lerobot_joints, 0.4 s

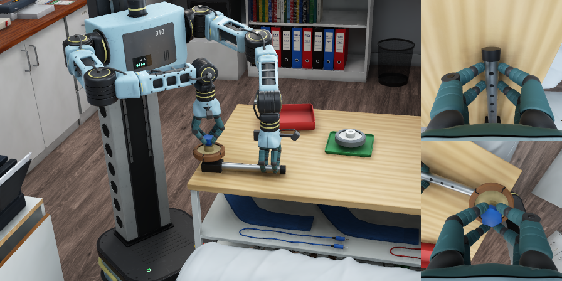R joints 86 18 -89 94 86 -90 -166, 442 -6 899, 0 0 -100, -46 -89 1, 10, tips 20 -12 129, 19 14 130, -19 9 128, -19 -9 128. L joints 83 16 -100 55 -89 76 -11, 589 121 809, 0 0 -100, 64 -77 0, 18, tips 19 16 130, 19 -18 131, -19 -17 130, -19 17 130. Torso joints 654. Base. Camera 1891 -964 1769, -74 49 -45, 58 81 -6
{"right_j1.pos": 85.7, "right_j2.pos": 18.0, "right_j3.pos": -88.9, "right_j4.pos": 94.2, "right_j5.pos": 85.9, "right_j6.pos": -90.4, "right_j7.pos": -166.2, "right_grip.pos": 9, "right_thumb_x.pos": 20.4, "right_thumb_y.pos": -12.4, "right_thumb_z.pos": 129.2, "right_index_x.pos": 18.6, "right_index_y.pos": 14.3, "right_index_z.pos": 129.8, "right_middle_x.pos": -18.6, "right_middle_y.pos": 9.1, "right_middle_z.pos": 128.3, "right_ring_x.pos": -18.6, "right_ring_y.pos": -9.5, "right_ring_z.pos": 128.2, "left_j1.pos": 82.8, "left_j2.pos": 16.0, "left_j3.pos": -100.1, "left_j4.pos": 54.5, "left_j5.pos": -88.7, "left_j6.pos": 76.2, "left_j7.pos": -10.9, "left_grip.pos": 16, "left_thumb_x.pos": 18.6, "left_thumb_y.pos": 16.1, "left_thumb_z.pos": 130.1, "left_index_x.pos": 18.6, "left_index_y.pos": -17.7, "left_index_z.pos": 130.7, "left_middle_x.pos": -18.6, "left_middle_y.pos": -16.7, "left_middle_z.pos": 130.4, "left_ring_x.pos": -18.6, "left_ring_y.pos": 17.1, "left_ring_z.pos": 130.4, "t1.pos": 653.9, "forward.pos": 0.0, "left.pos": 0.0, "turn_left.pos": 0.0}

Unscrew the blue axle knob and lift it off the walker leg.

{"right_j1.pos": 85.6, "right_j2.pos": 18.1, "right_j3.pos": -88.5, "right_j4.pos": 94.4, "right_j5.pos": 85.8, "right_j6.pos": -90.6, "right_j7.pos": -159.8, "right_grip.pos": 12, "right_thumb_x.pos": 20.1, "right_thumb_y.pos": -15.5, "right_thumb_z.pos": 129.6, "right_index_x.pos": 18.6, "right_index_y.pos": 16.7, "right_index_z.pos": 130.1, "right_middle_x.pos": -18.6, "right_middle_y.pos": 11.8, "right_middle_z.pos": 128.5, "right_ring_x.pos": -18.6, "right_ring_y.pos": -12.2, "right_ring_z.pos": 128.5, "left_j1.pos": 82.8, "left_j2.pos": 16.1, "left_j3.pos": -100.0, "left_j4.pos": 54.8, "left_j5.pos": -88.7, "left_j6.pos": 76.1, "left_j7.pos": -10.9, "left_grip.pos": 3, "left_thumb_x.pos": 18.6, "left_thumb_y.pos": -1.4, "left_thumb_z.pos": 122.5, "left_index_x.pos": 18.6, "left_index_y.pos": 11.2, "left_index_z.pos": 115.7, "left_middle_x.pos": -18.6, "left_middle_y.pos": 10.2, "left_middle_z.pos": 116.5, "left_ring_x.pos": -18.6, "left_ring_y.pos": -9.7, "left_ring_z.pos": 116.5, "t1.pos": 654.1, "forward.pos": 0.0, "left.pos": -0.1, "turn_left.pos": 0.0}
